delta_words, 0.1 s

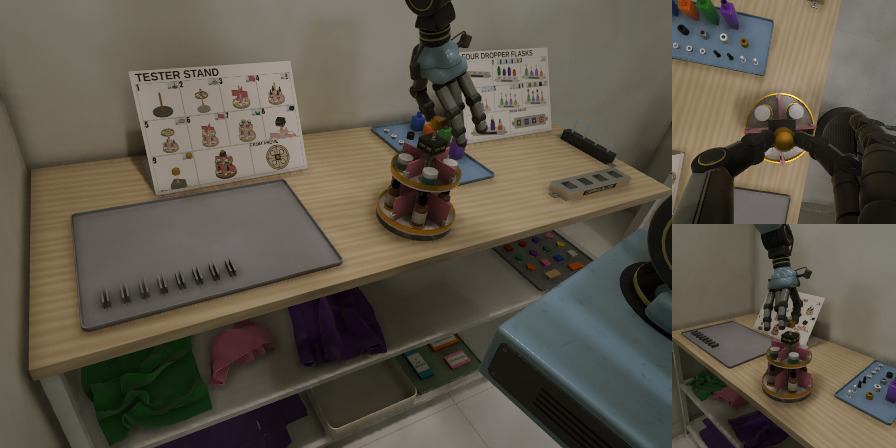R 271 402 968, 29 95 14, 58 -6 -81, 24, tips 0 -24 175, 30 95 176, 0 23 177, -30 95 176. Camera 684, 6 60 80, 99 -10 0

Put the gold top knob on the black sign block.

R down 2 tipaway 0 close 15t500528488i500499500m500456477r500500500
